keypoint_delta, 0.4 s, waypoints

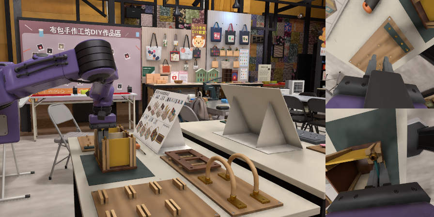R -226 284 1006, 1 100 -1, -93 0 -36, 7. L -298 245 1352, 1 100 0, -55 0 -83, 22. Base. Camera 363, 0 14 99, 100 0 0

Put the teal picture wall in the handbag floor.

R500503500521499508478499492 L500500500 B500500500
